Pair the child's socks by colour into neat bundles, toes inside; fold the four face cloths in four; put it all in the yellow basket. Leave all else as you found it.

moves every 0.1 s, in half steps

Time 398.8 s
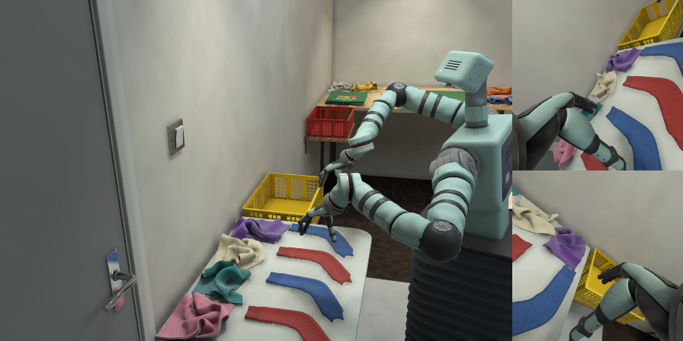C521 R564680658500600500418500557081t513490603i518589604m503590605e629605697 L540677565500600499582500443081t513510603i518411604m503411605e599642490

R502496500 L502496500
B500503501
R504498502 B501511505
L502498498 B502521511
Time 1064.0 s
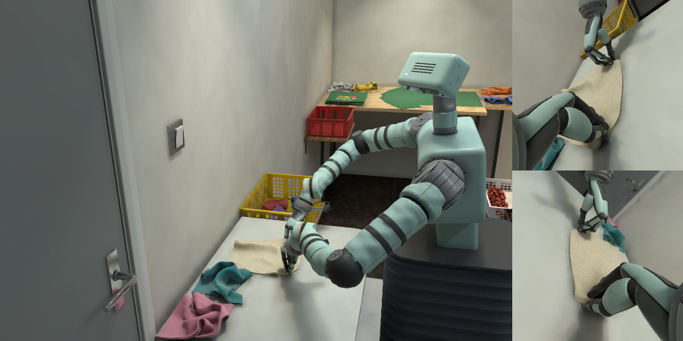C521 R527721634498600498420497440001t511529605i518542606m504543606e597650695 L520721590499600502550503413000t510465604i518463604m507460606e548663498

R506480499500506502500i498485493 L502480500
R508472497498506502500 L502470502502498502500
R510466497498508502500 L502466502
R510464497500510502500 L502466500
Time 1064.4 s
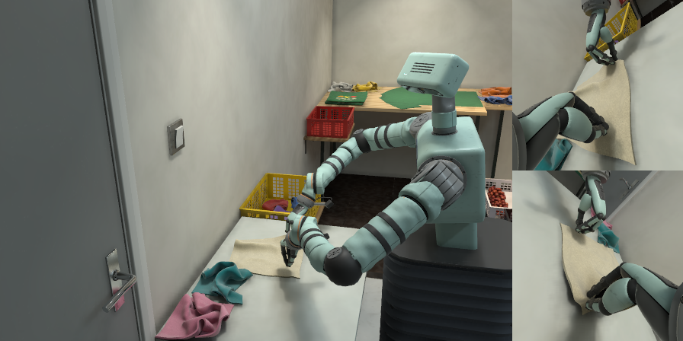C521 R529715634496600498417496444001t511529605i519542606m504543606e599649697 L520715590498600503551504414000t511465604i518463604m507459606e547661497

R510470497500508502500i497485493 L500468502502498500500
R508474497498506502500 L500472502t504486495i499505498m497504497
R506478497498504500500 L500476502
R504482498500504500500 L500482502500500502500t503488496i499505498
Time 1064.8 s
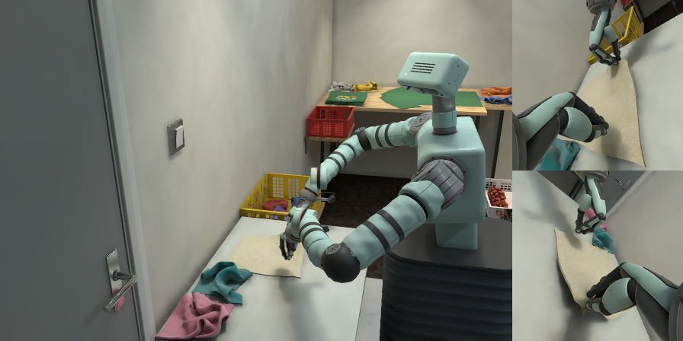C521 R530710633495600497415494448001t511529605i519542606m504543606e601648698 L519710591498600504551505414000t510464604i518462604m504458606e546659497

L502492500t502496499i500500499m499501499
Lt502501500i500497501m500500499
hold
Lt502499499
Lt502496499i501500500m500502500
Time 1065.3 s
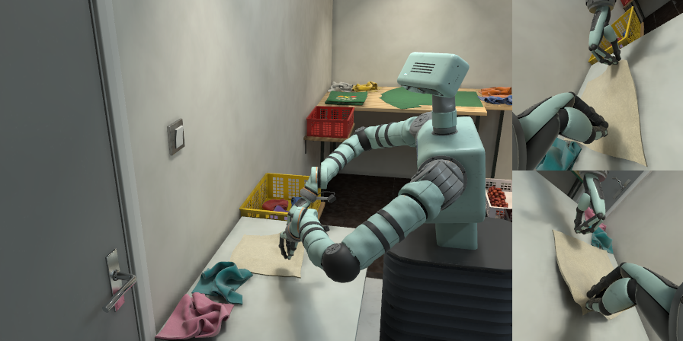C521 R530710633495600498414495449001t511529605i519542606m504543606e601648698 L519710591497600504551505414000t511466604i518460605m503458606e546659497

Lm500502500
Lm500502499
Lt501498499i500499500
R504498500 Lm500501499
hold
Lt502496499i500499500m500501499
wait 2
L506500497500498500500t502497499i501498501
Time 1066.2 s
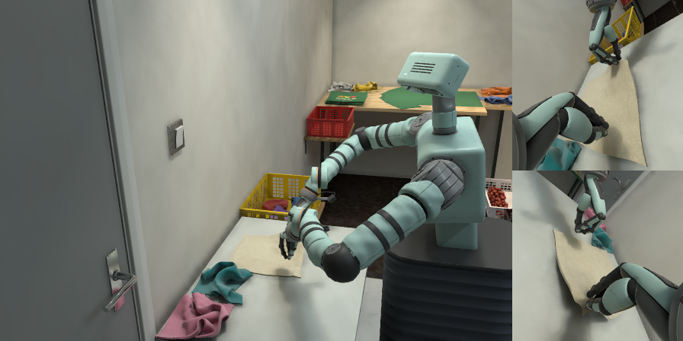C521 R530710633495600497414495449001t511529605i519542606m504543606e601648698 L519710591497600504551505414000t510466604i518461604m503458605e546659497

R504500498 L508502495t501504500i502491502m500494500
R503500494 L509504493500496500500t501514501i501481503m500484501
R503500492 L513508491500494500500t501519500i501480501m500482500
R503502492 L513510491500492500500i500481500m500485500
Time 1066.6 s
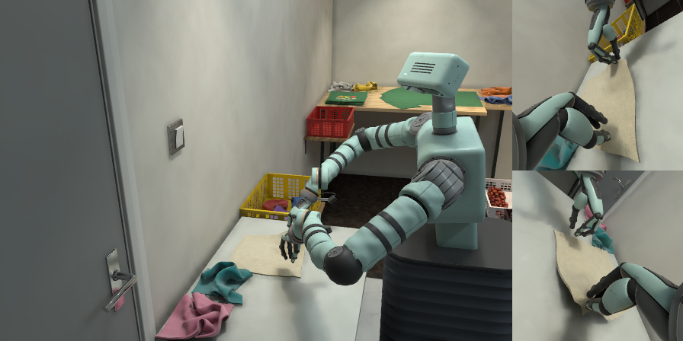C521 R530710632495600497414495449001t511529605i519542606m504543606e601649698 L521711589497600504554505416018t511477605i519447608m503445606e548660496

R505504491 L513512491500492500500i499488498
R503504492 L511514493500494500500i499494498
R503504492 L508514495500494500500
R503504492 L506514497500494500500t501500501i499500500
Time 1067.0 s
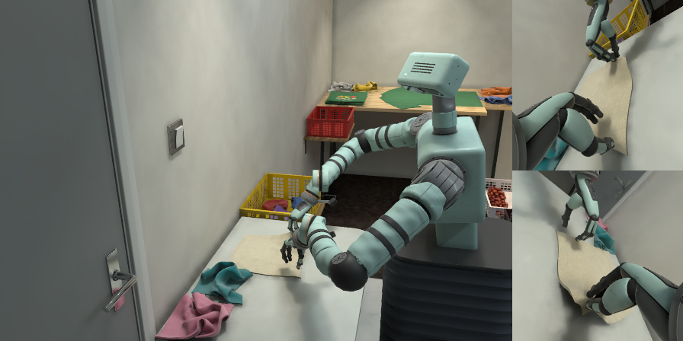C521 R531712631495600498414495449001t511529605i519542606m504543606e600651697 L523715588497600504559505419035t512485604i519436605m503437605e550663495

R501504490 L504516500i499500500
R501504490 L502516500
R501504490 L502516500
R501504492 L502516500
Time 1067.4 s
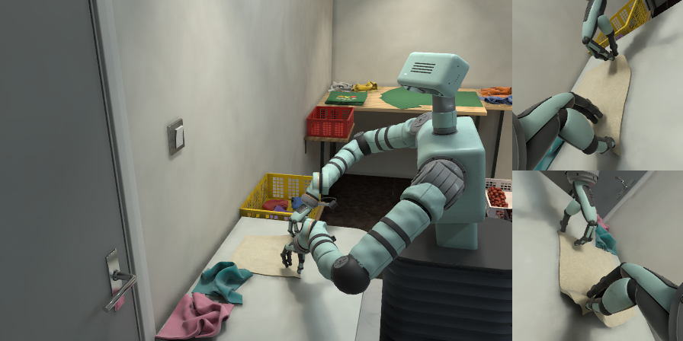C521 R530713628495600498414495449001t511529605i519542606m504543606e600652695 L523719588497600504560505420035t513485605i518437605m503437605e552666495

R501504492 L502514500
R501502492 L502510500
R501502494 L502506500
L502504500
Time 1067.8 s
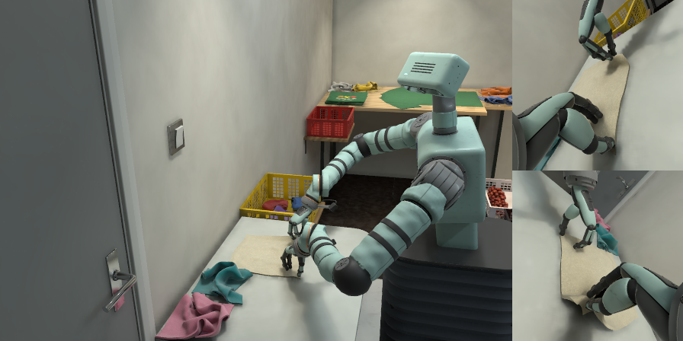C521 R530715627495600498414495449001t511529605i519542606m504543606e599654694 L523721588497600504560505420035t512485605i518437605m503437605e552667496

hold
Lt501500500
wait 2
L502504498500500500500m501499500
Lt501497500i500503500m501503500
Lt501495500i500505500m500505500
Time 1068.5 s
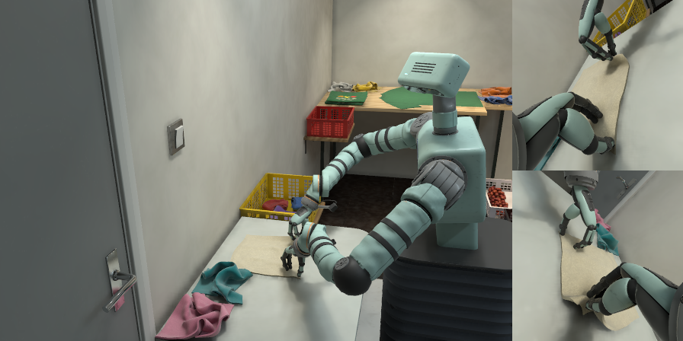C521 R530715627495600497414495449001t511529605i519542606m504543606e599654694 L523722588497600503560504420035t512484604i518437605m504437605e552667496

Li500505500
Lt500495500i500505500m500505500
Li500505500m500505500
Lt500496500i500505500m500505500
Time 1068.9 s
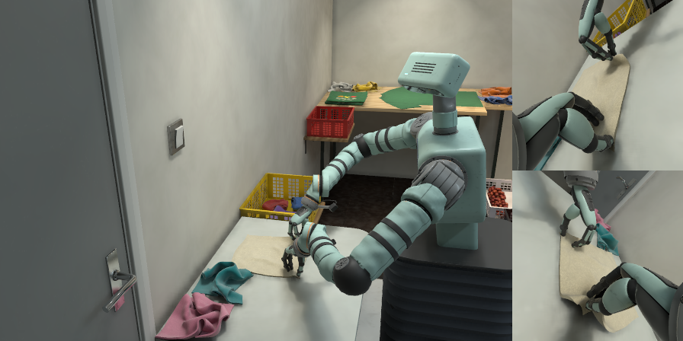C521 R530715627495600498414495449001t511529605i519542606m504543606e599654694 L523722587497600503560504420025t512481605i518443605m504444605e552667496

Lt500495500i500505500m500505500
Li500505500m500505500
Lt500495500i500506500m500505500
Lt501495500i500506500m500505500
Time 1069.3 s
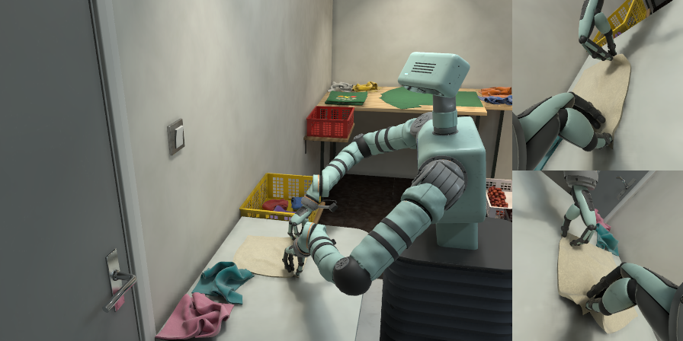C521 R530715627495600497414495449001t511529605i519542606m504543606e599654694 L523722588497600503560504420016t512478605i518449606m503449605e552667496

Lt501495500i500506500m500505500
Lt501494500i500507500m500505500
L502504500t500494500i500507499m500505500
Lt500494500i500508498m500505500
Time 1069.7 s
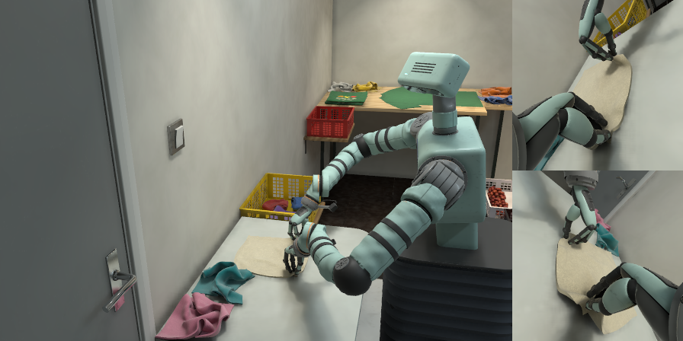C521 R530715627495600497414495449001t511529605i519542606m504543606e599654694 L523722588497600503560505420004t513472605i518456606m503455606e552667496

Lt500494500m500506500
Lt500493500m500506500
Lt501494498m500502499
Lt502485495i499508497m501506497
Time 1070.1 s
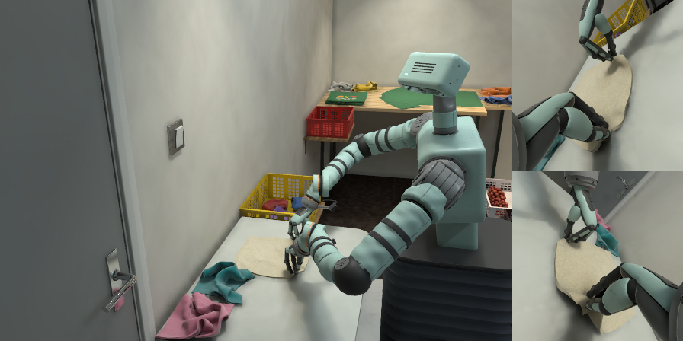C521 R530715627495600497414494449001t511529605i519542606m504543606e599654694 L523721588497600503560505420000t512470606i518461605m503458606e552667496

Lt503477491i498512494m501509495
Lt503476490i498513493m501510495
hold
Li498511494
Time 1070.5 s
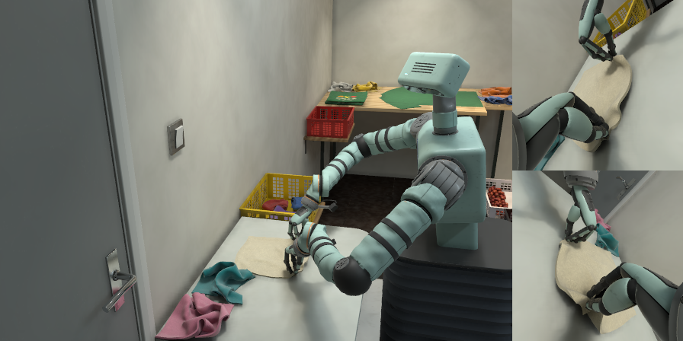C521 R530715627495600497414494449001t511529605i519542606m504543606e599654694 L523721588497600503560505420000t511468605i517464603m502459606e552667496

hold
hold
hold
hold
Lt504477490
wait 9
L500500498
L500494498
L502488498
L502482500
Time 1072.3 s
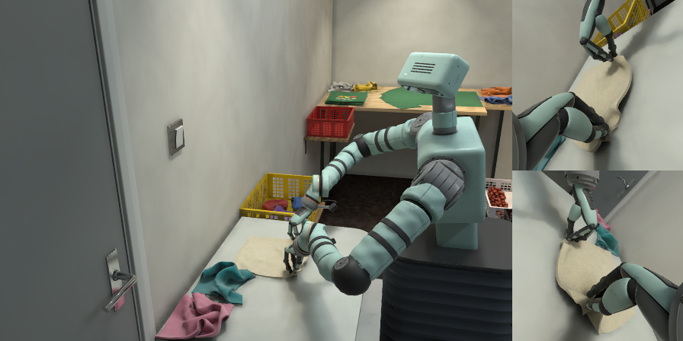C521 R530715627495600497414495449001t511529605i519542606m504543606e599654694 L523721588497600503560504420000t510466604i517464603m502458606e552667496

L502478502
L504476502
L504476502t505483492
L502478502
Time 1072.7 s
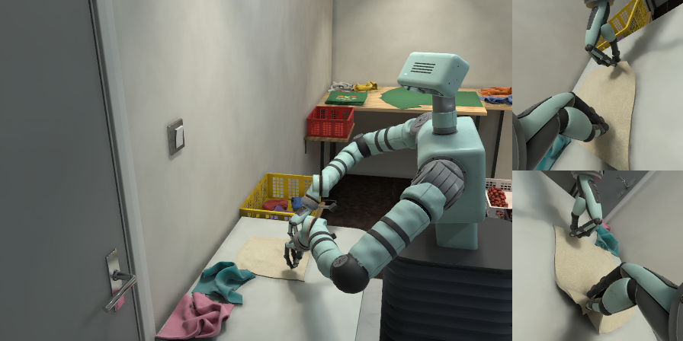C521 R530715627495600497414495449001t511529605i519542606m504543606e599654694 L524716588497600503560504420000t510462603i517464603m502460606e551665495

L500482502
L500488500t503499500i500497501m501499499
L502492500
Lt504489496i499504498m501503497
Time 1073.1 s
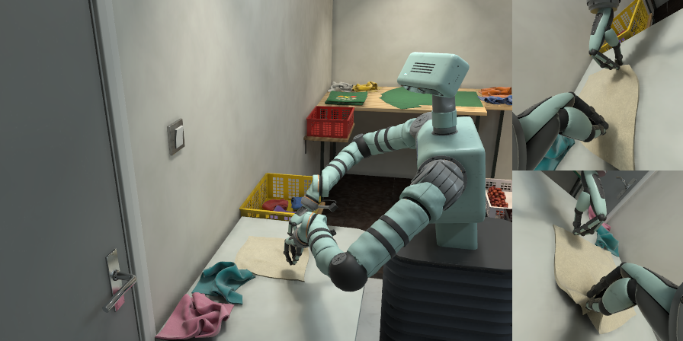C521 R530715627495600497414495449001t511529605i519542606m504543606e599654694 L523714588497600503560504420000t510463604i518460605m503458606e550664495

hold
Lt503497500i500501500m501502499
Lt502500499i501500500m500501499
Lt502501499i501500500m500501499
Lt502501499i500499500m500501499
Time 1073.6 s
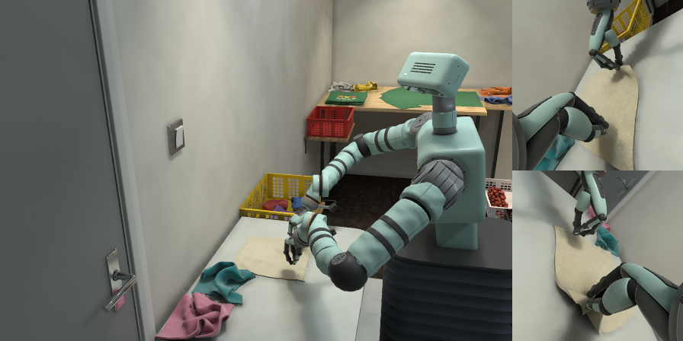C521 R530715627495600497414495449001t511529605i519542606m504543606e599654694 L523714588497600503560504420000t510463603i518461604m503457605e550664495

Lt502499499i500499500
L502498498500498500500i501498501
L502498496500494500500t501504501i501492502m500496501
L501498494500488500500t501515501i502483503m499486501
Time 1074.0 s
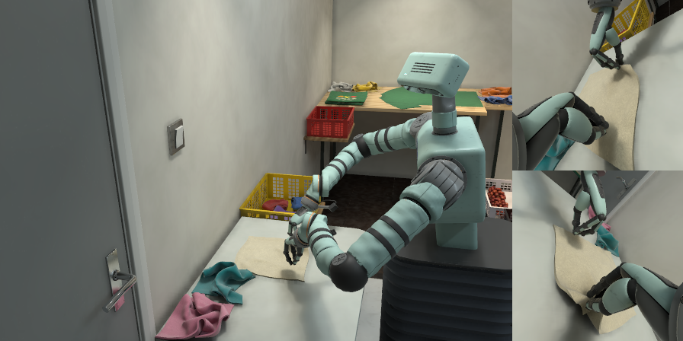C521 R530715627495600497414495449001t511529605i519542606m504543606e599654694 L523714588497600503561504421000t510464603i519460605m503457605e550664495

L503498490500482500500t501521501i501477501m499482500
L503498488500476500500t501517500i501480500m500485499
L503498488500472500500i499487498m501491499e508514503
L503500488500470500500t501504500i499494499
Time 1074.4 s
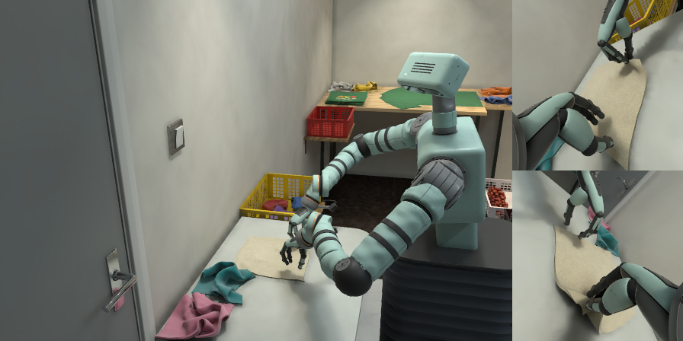C521 R530715627495600497414495449001t511529605i519542606m504543606e599654694 L524714585497600503574504433033t511484604i519438606m503438605e553667495

L503502490498470500500
L501502490498470500500
L503504494500470500500t501499500i499501499
L503506494500470500500
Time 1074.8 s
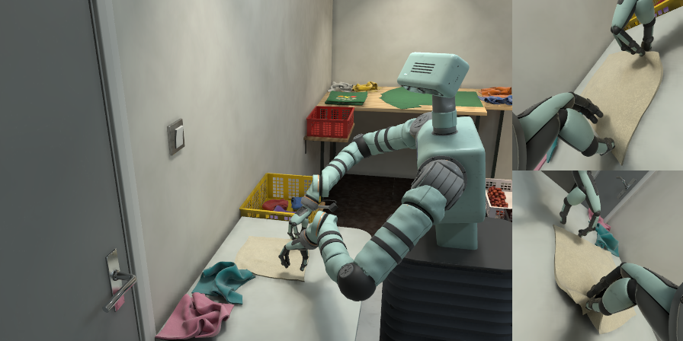C521 R530715627495600497414495449001t511529605i519542606m504543606e599654694 L524715583497600502588504452036t512486604i518436606m503437605e556673497

L502506496498474500500t500499501
L502510500498478500500
L502516500
L502522500500496500500
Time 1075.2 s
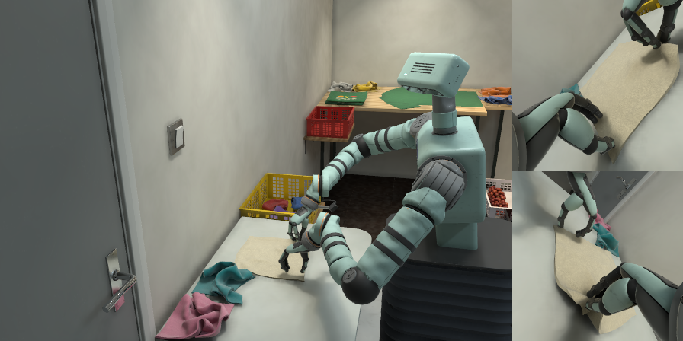C521 R530715627495600497414495449001t511529605i519542606m504543606e599654694 L524718583497600501594503467035t512485605i518437605m503437605e559677501

L502522500
L502518500
L502508500
hold
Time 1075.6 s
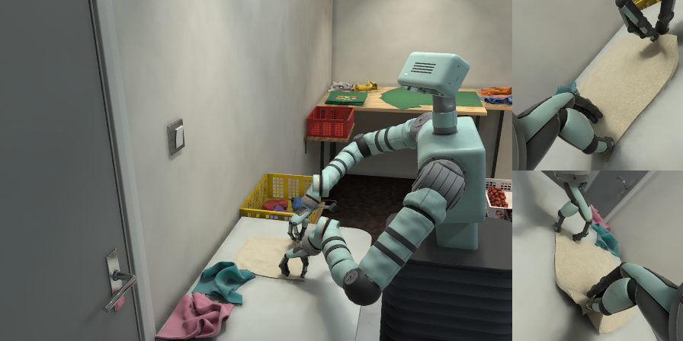C521 R530715627495600498414494449001t511529605i519542606m504543606e599654694 L524721583497600501595503468035t512484605i518437605m503437605e560678501

hold
Lt501497500i500502501m500502501
Lt501495500i500504501m500504501
Li500505500m500505500
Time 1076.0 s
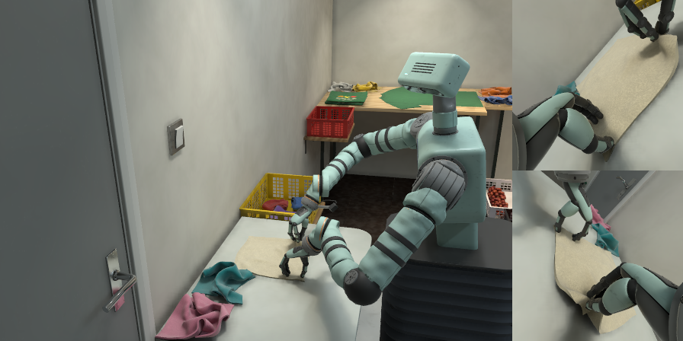C521 R530715627495600497414495449001t511529605i519542606m504543606e599654694 L524721583497600501595503468031t512483605i518439606m503439606e560678501

Lt501494500i500507500m500506500
Lt501495500i500507500m500506500
Lt501494500i500506500m500505500
Lt501494500i500507500m500506500
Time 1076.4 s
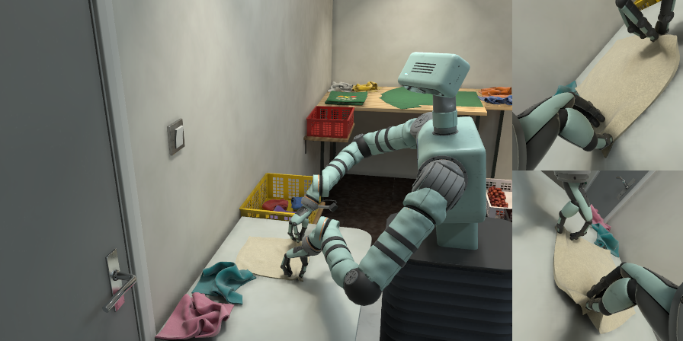C521 R530715627495600497414494449001t511529605i519542606m504543606e599654694 L524721583497600501595503467020t512478605i518446606m503446605e560678501

Lt500494500i500507500m500505500
Lt500494500i500508500m500505500
Lt500494500i500508499m500505500
Lt500493500i500509499m500505500
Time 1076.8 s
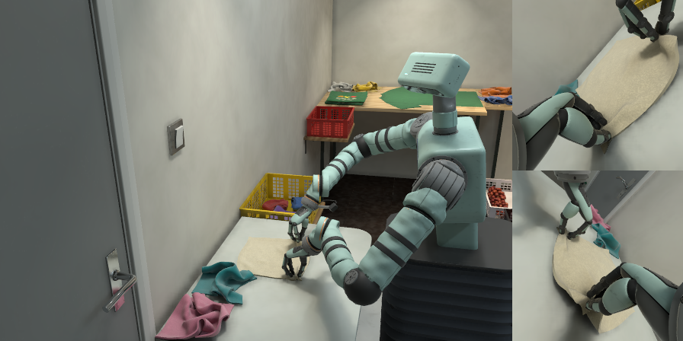C521 R530715627495600497414494449001t511529605i519542606m504543606e599654694 L524721583497600501595503468008t512474605i518454606m503451606e560678501

Lt500493499i500508498m500506500
Lt500497499i500507498m500506499
Lm500507499
Lm500507499
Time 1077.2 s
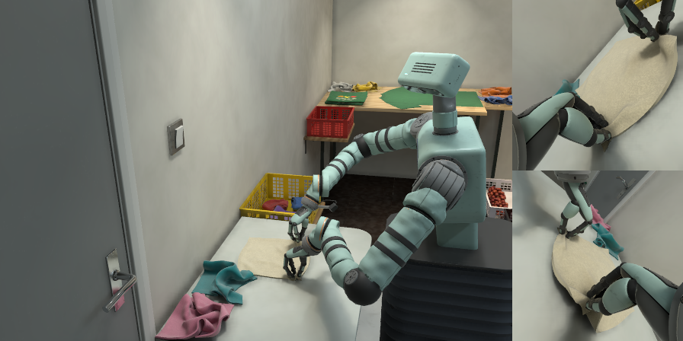C521 R530715627495600497414495449001t511529605i519542606m504543606e599654694 L524721583497600501595503468003t513474605i519459605m503457606e560678501

Lt500497499i499500500m500506499
Lt500491498i499503499m501502499
Lt501483495i498508497m501503498
Lt502476491i498513494m501506496
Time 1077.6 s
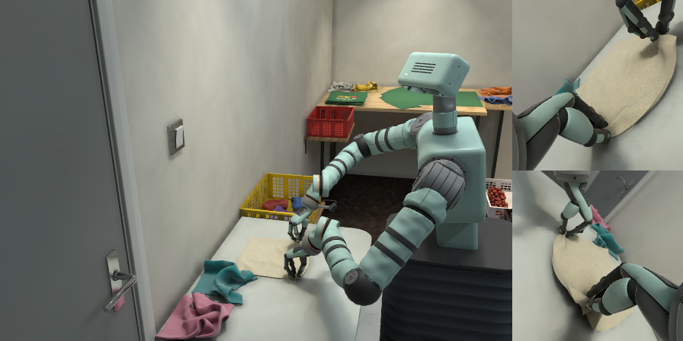C521 R530715627495600497414494449001t511529605i519542606m504543606e599654694 L524721583497600501595503467001t513473605i517459605m504459605e560678501

Lt502475490i498514493
hold
hold
Lm500507497
hold
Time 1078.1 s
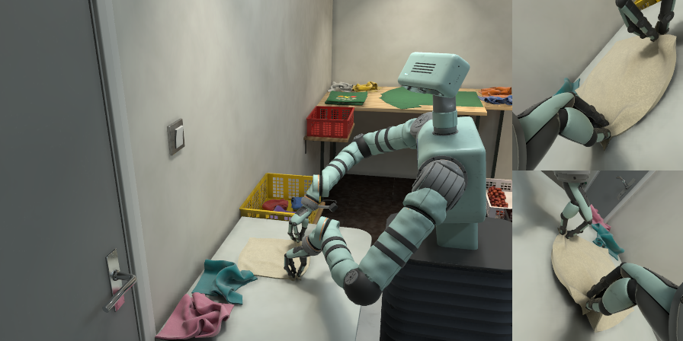C521 R530715627495600497414494449001t511529605i519542606m504543606e599654694 L524721583497600501595503468000t513472605i520459605m503459605e560678501

hold
hold
hold
L502504498
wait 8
L500500498e494494501
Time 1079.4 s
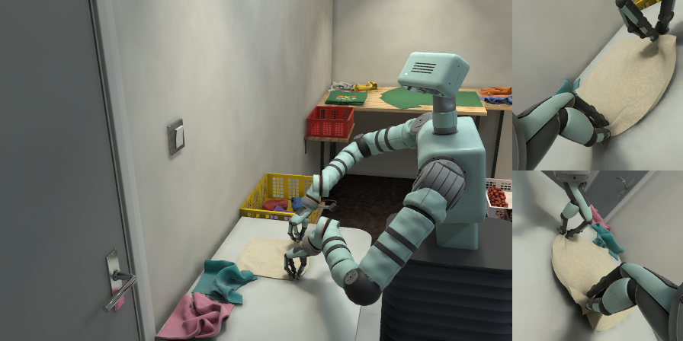C521 R530715627495600497414494449001t511529605i519542606m504543606e599654694 L524721583497600501595503468000t513472605i520459605m502460605e560678501

L500494500
L500488500
L500482500
L500478502
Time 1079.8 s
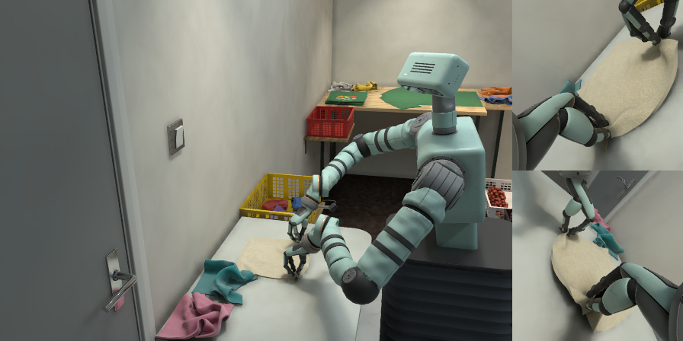C521 R530715627495600497414495449001t511529605i519542606m504543606e599654694 L523719583497600501595503467000t513472605i520459605m502459605e559677501

L500476502m502506496
L500476502
L500478502
L500482502
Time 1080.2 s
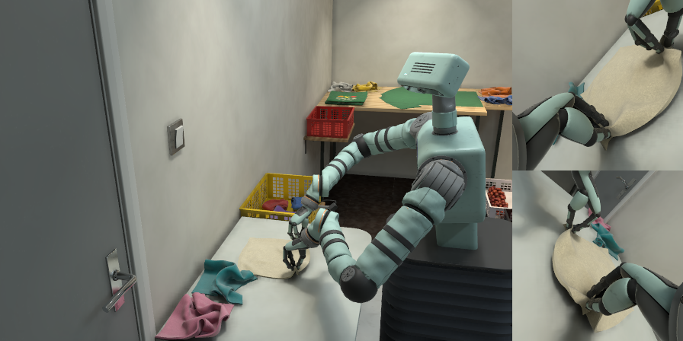C521 R530715627495600497414495449001t511529605i519542606m504543606e599654694 L523715584497600501594503467000t514471605i520459605m503459605e558677502

L500486502
hold
hold
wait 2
R502486502 L502486502500502500500
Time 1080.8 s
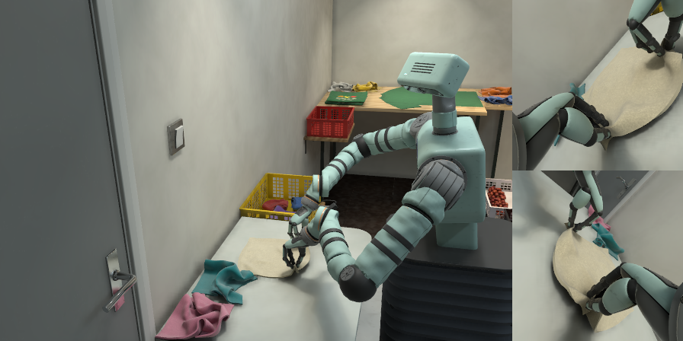C521 R530715627495600497414495449001t511529605i519542606m504543606e599654694 L523714584497600501595503467000t514471605i520459605m503459605e557676502

R503472506500502500500 L502474504500504502500
R505462510 L501464506500506502500
R509454511500504500500 L501454510500506500500e479482506
R509446511e502462518 L501446510500508500500
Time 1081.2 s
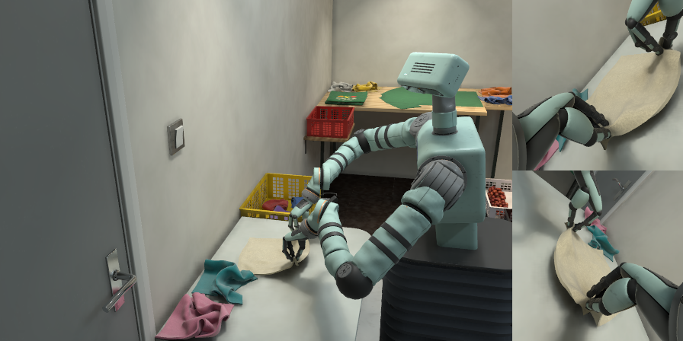C521 R531707629495600497413494451001t511529605i519542606m504543606e600649697 L523706585496600501593504464000t514471605i520459605m503459605e554674503

R509440511500504500500 L501444510500510502500
R511438511500504500500 L503442510500508502500
R511440509500504500500 L503440508500508500500
R511442507500504498500 L505442506500508500500
